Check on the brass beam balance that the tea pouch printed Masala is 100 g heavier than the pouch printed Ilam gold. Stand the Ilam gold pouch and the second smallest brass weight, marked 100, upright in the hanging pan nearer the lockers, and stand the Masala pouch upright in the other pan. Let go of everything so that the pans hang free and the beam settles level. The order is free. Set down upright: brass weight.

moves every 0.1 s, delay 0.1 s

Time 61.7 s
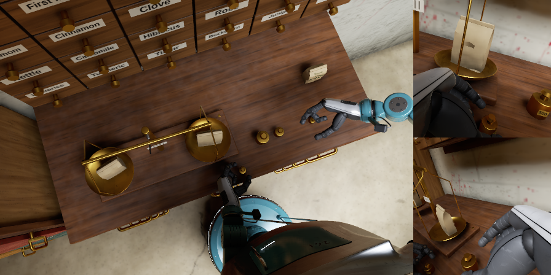C579 R580724297442562447433500574028t516517625i515577626m507544574e676664266 L533760268555557561575500433029t515484624i515422625m506456574e521717151

L502505501
hold
L500500500
hold
Lt500497500i500503500
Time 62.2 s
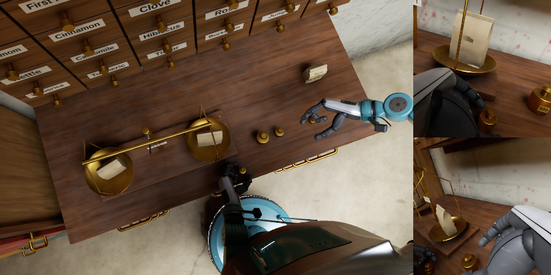C579 R580724297442562447433500574028t516517625i515577626m507544574e676664266 L533762268554558561575500433029t515484624i515422625m506456574e521718152

Lt500495500i500505500
Lt500495500
Lt500495500i500504500
Lt500496500i500504500
Lt500496500i500504500
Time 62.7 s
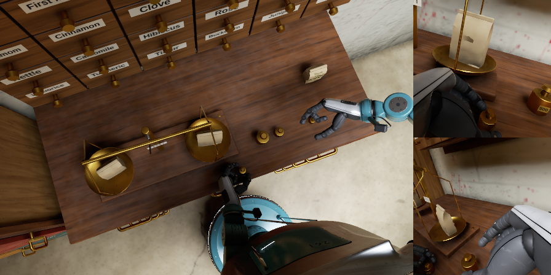C579 R580724297442562447433500574028t516517625i515577626m507544574e676664266 L533762268554558561575500433021t515478624i515427625m506456574e521718152

Lt500496500i500504500
Lt500496500i500504500
Lt500496500i500504500
Lt500495500i500504500
Lt500495500i500504500
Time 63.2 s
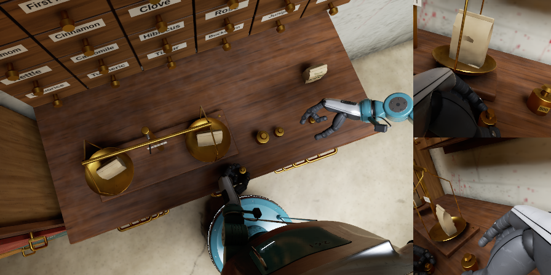C579 R580724297442562447433500574028t516517625i515577626m507544574e676664266 L533762268554558561575500433013t516473625i515433625m506456574e521718152

Lt500495500i500504500
Lt500497499i500503499
Lt500494498i501506498m500500498
Lt500490497i501510497m500500497
Lm500500497
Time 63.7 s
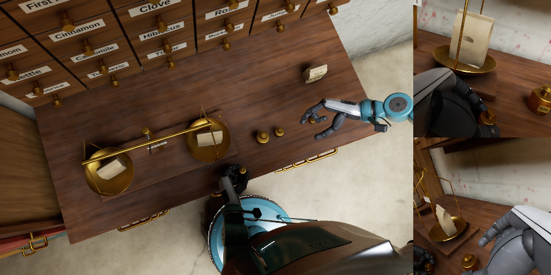C579 R580724297442562447433500574028t516517625i515577626m507544574e676664266 L533762268554558561575500433010t516471624i515435625m507456573e521718152

L500498500t500490497m500500497
L500492500t501490497m500500497
L500485500m500500497
L500480500i502510497m500500497
L500477500
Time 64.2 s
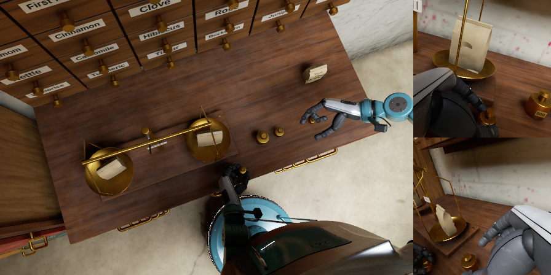C579 R580724297442562447433500574028t516517625i515577626m507544574e676664266 L533757268554558561575500433009t515470624i515435625m507456569e521718151

L500478500m500500497
L500483500
L500491500m500500497
hold
hold
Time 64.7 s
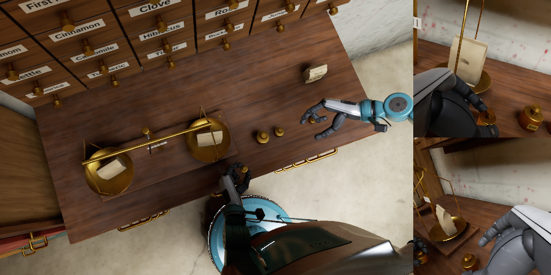C579 R580724297442562447433500574028t516517625i515577626m507544574e676664266 L533749268554558561575500433009t515470624i516436625m507456565e521717150

L493494496m500499498
L483488493500499500500
L470487490500498500500
L460489488501497500500
L453491486501497500500
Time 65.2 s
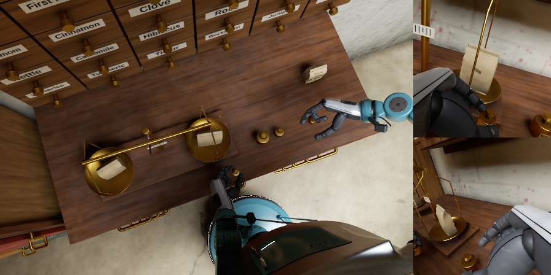C579 R580724297442562447433500574028t516517625i515577626m507544574e676664266 L524745265553558562576500435010t515470624i516436625m507455562e516717147

L450491485500497499500e459492484
L449492484500497500500e456489484
L448492484500497500500e457485484
L448492484500497500500e458481484
L448492482
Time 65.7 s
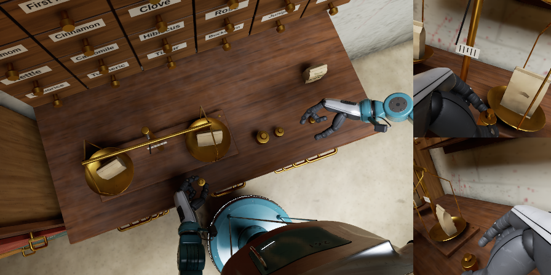C579 R580724297442562447433500574028t516517625i515577626m507544574e676664266 L497740256550557565579500439010t515470624i516436625m507455562e494712138

L449492481500498500500
L449493481500498500500
L449493481
L449492480500498501500
L450492479
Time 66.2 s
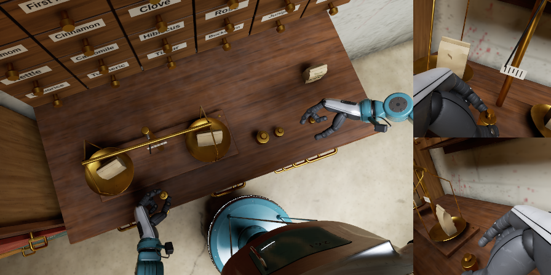C579 R580724297442562447433500574028t516517625i515577626m507544574e676664266 L469736246549557566581500441010t515470624i516436625m507455562e472696130

L450493479500499500500
L450493482
L450493486500500500500
L450495496500501500500
L451496507500502500500
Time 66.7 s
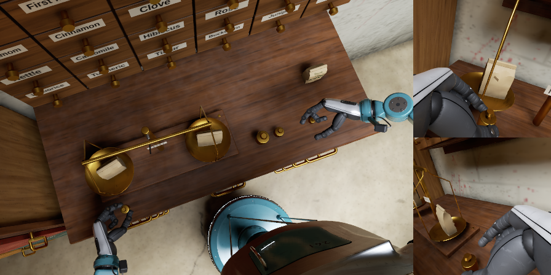C579 R580724297442562447433500574028t516517625i515577626m507544574e676664266 L442732237548557567581500441010t515470624i516436625m507455562e454673128

L457497520500503500500
L465499530500504500500t503490498i501509498e471486544
L476499529500504501500
L486499521
L492500516500501501500
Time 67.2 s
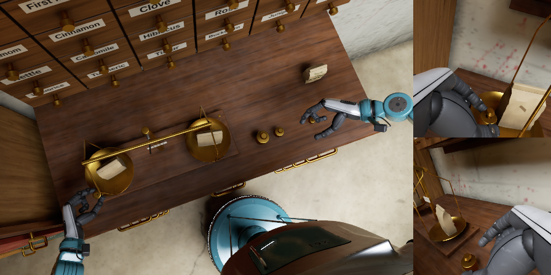C579 R580724297442562447433500574028t516517625i515577626m507544574e676664266 L424731248553557563577500436009t517470624i515435625m507455562e438661148

L494501516500502500500
L495504518500502500500t500491497i501510497
L496510520500502500500
L499514517
L501515511500501501500
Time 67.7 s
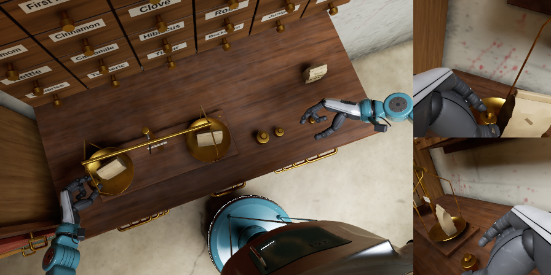C579 R580724297442562447433500574028t516517625i515577626m507544574e676664266 L421734257555557561575500433010t516470624i515435625m507455562e436666156

L502515505
L501512502
L500510500
L499509499
L500509500
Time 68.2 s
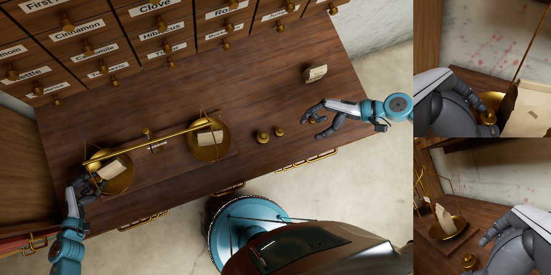C579 R580724297442562447433500574028t516517625i515577626m507544574e676664266 L422741259555557561574500433010t516470624i515436625m507455562e437674160

L499509500
L500509500
L500508500
L500506500
hold
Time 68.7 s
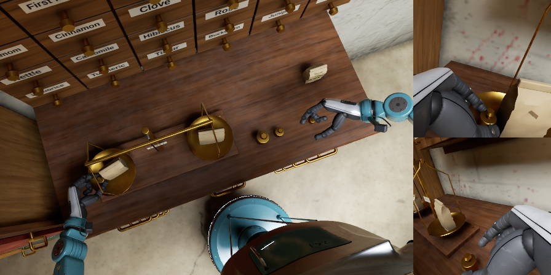C579 R580724297442562447433500574028t516517625i515577626m507544574e676664266 L422746259555557561574500433010t516470624i515436625m507455562e438677161

hold
L500500500
Lt500490498
hold
Lt500494499i501506499
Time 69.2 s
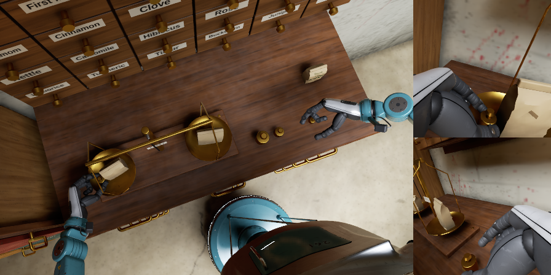C579 R580724297442562447433500574028t516517625i515577626m507544574e676664266 L422746259555557561574501433010t516470624i515436625m507455562e439678162

Lt500499500i500501500
Lt500501500i500499500
Lt500501500i500499500
Lt501502500i500498500
Lt501502500i500497500
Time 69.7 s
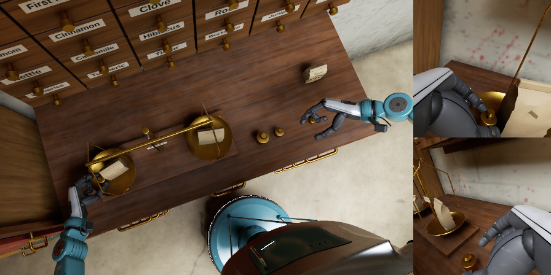C579 R580724297442562447433500574028t516517625i515577626m507544574e676664266 L422746259555557561574500433013t516472625i515434625m507455562e439678162

Lt500508499i500492500m500501503
Lt499510500i500491500m500501506
Lm500500507
Li500496500m500500506
Lm499500506
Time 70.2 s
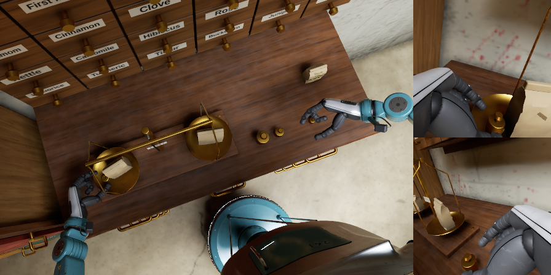C579 R580724297442562447433500574028t516517625i515577626m507544574e676664266 L422746259555557561574500433027t515482625i515425625m507456569e439678162

hold
L499497498m500500503
L496491495
L494483489m500500501
L493477482500499500500
